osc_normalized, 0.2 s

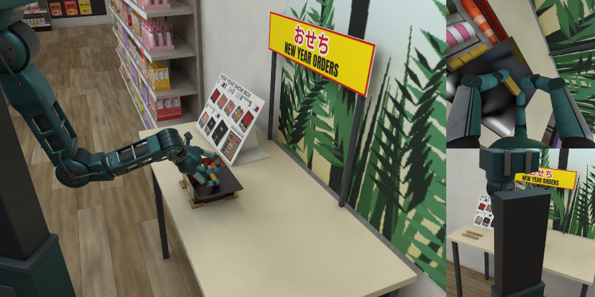R 347 -398 156, 44 -63 -65, -52 -76 38, 31, tips 0 -32 152, 8 4 144, -27 16 152. Base. Camera -608 -672 810, 84 22 -49, 24 -97 -2

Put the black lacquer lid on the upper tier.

[0.245, 0.124, 0.002, 0.000, 0.000, 0.000, 0.77, 0.000, 0.000, 0.000, 0.000, 0.000, 0.000, 0.000, 0.000, 0.000, 0.000, 0.000, 0.000]
